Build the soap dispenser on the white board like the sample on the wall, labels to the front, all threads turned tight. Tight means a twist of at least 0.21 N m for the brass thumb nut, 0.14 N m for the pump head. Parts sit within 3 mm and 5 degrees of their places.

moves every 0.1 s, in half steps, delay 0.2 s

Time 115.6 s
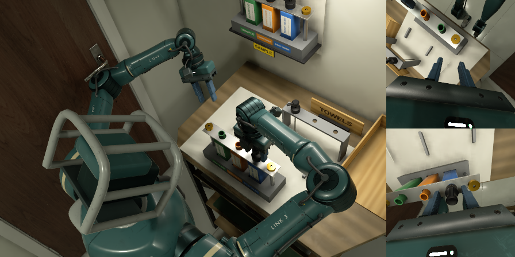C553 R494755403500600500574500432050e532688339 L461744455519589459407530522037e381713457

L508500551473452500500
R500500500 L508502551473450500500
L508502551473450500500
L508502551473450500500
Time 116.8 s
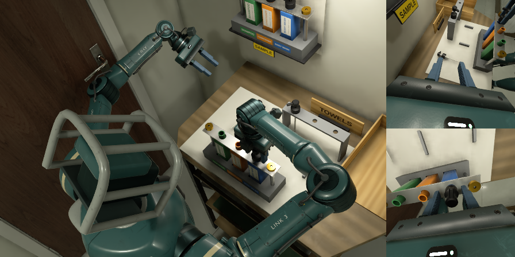C553 R494756403500600500574500433050e532689339 L466745491570561462447508415037e376720456

L503500519494486501500
L502500511496494499500
L501500504498498500500
hold
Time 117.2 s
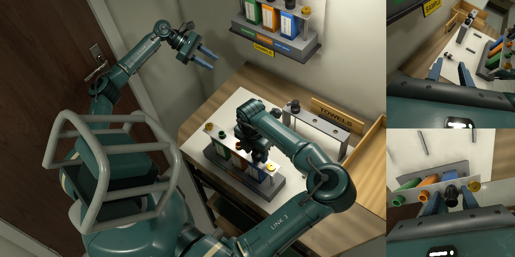C553 R494756403500600500574500433050e532689339 L466745497575558468461500408037e377721456

hold
R500500498502500499485
R501498496502500499475
hold
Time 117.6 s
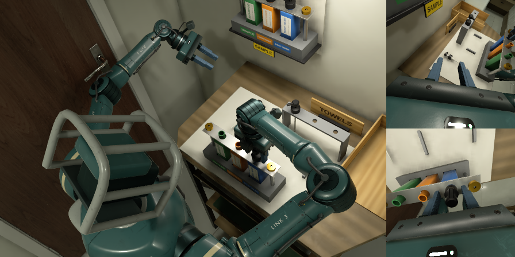C553 R494756403500600500574500433050e532689339 L466745497576557468462500408037e378721456

hold
hold
hold
R502494500500498500492
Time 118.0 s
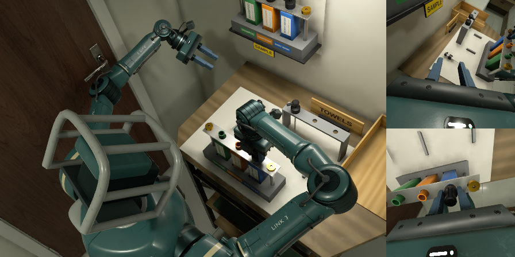C553 R494755403500600501574501433031e532688338 L466745497576557468462500408037e378721456

R502490500500496500500
R502490500500492500500
R502490500500484500500
R502490500500468500500
R500498500500450500500
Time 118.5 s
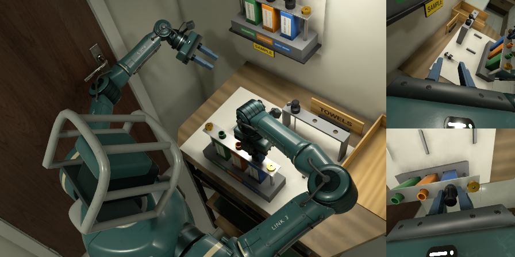C553 R494755403500600501577501436031e533689338 L466746497576557468462500408037e378721456

R500502500500424500500
R498502500500400500500
R498500500500390500500e504512499
R500502500500388498500
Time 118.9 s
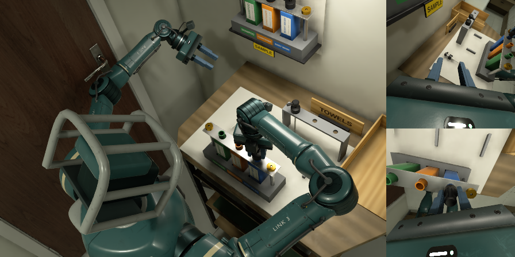C553 R494754403500600501597500477031e533690338 L466745497576557468462500408037e378721456

R500500500500388498500
R500500500500388500500
R500500500500388500500
R500500500500388500500e502506499
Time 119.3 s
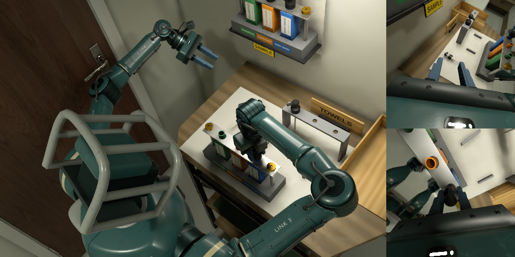C553 R494754403500600502583499556031e534693338 L466745497576557468462500408037e378721456

R498500500499386498500
R500500500499386498500
R500502500500388500500
R500500500500388500500
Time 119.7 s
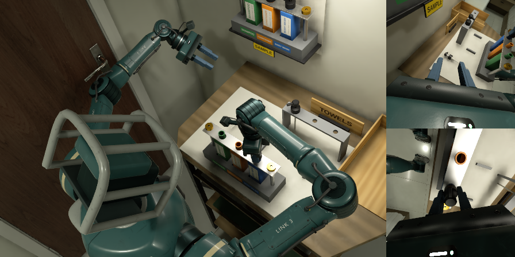C553 R494754403501600502513498599031e534695338 L466745497576557468462500408037e378721456

R500500500500388500500
R500500500500392500500e500504502
R500500500499416498500
R500500500500442498500
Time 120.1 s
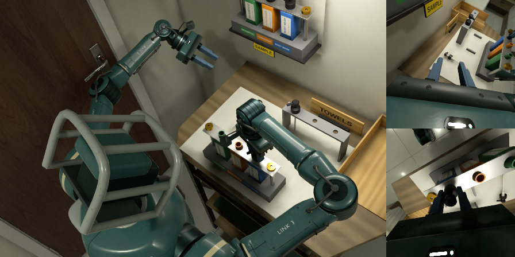C553 R494754403500600502436498577031e535699338 L466745497576557468462500408037e378721456

R500500500500468500500
R500500498500486500500
R500500500500494500500
hold
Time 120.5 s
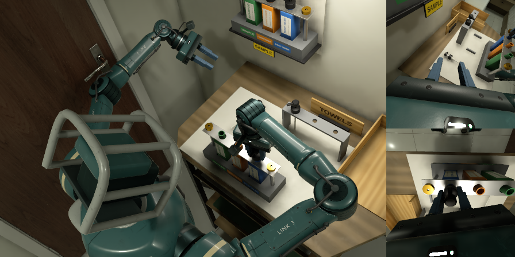C553 R494754403500600502412499548031e535699338 L466745497576557468462500408037e378721456

hold
hold
R500504500498500501500
R501510502
R501510502
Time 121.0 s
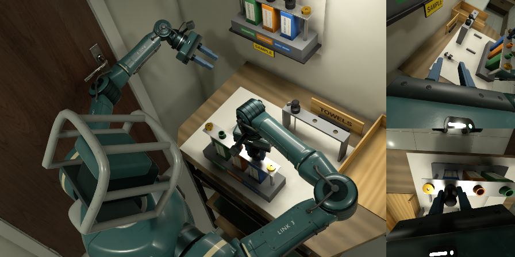C553 R494754403500600502411499546031e535699338 L466745497576557468462500408037e378721456

R500508502
R500506500
hold
R502506500
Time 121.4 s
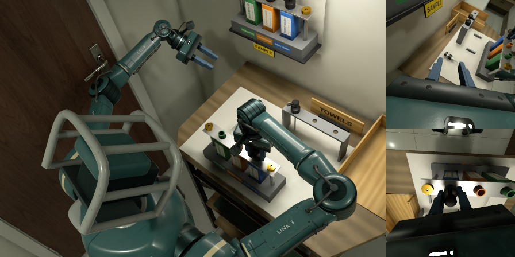C553 R494755403500600501411500546031e535700339 L466745497576557468462500408037e378721456

hold
R502506500500504500500
R500506500500520500500 L502500500
R500506500500542500500
R500506500500574500500
R502506500500600500500
